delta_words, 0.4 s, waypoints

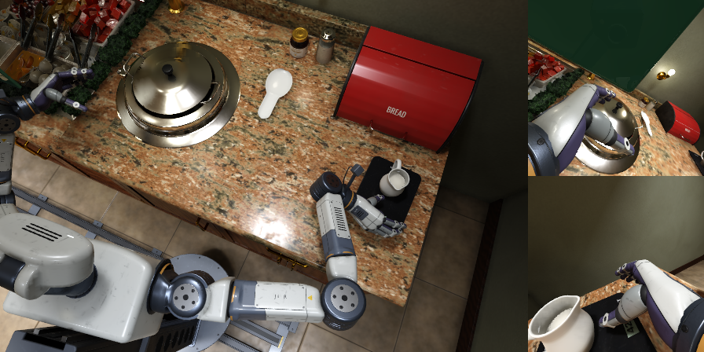R 342 994 248, 79 58 18, 37 -22 -90, 90, tips 15 -6 124, 21 100 126, 4 100 125, -12 100 122, -28 99 105. L -545 814 572, 95 32 3, 0 8 -100, 96, tips 15 12 123, 21 -106 124, 4 -106 125, -13 -107 122, -28 -104 102. Base. Camera 1077, -3 94 35, 100 4 0

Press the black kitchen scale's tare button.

R right 32 down 5 near 63 tipnear 11 cw 5 tipleft 1 close 1t500500500i500501500m500500500r500501500l500500500 L right 0 B500500500
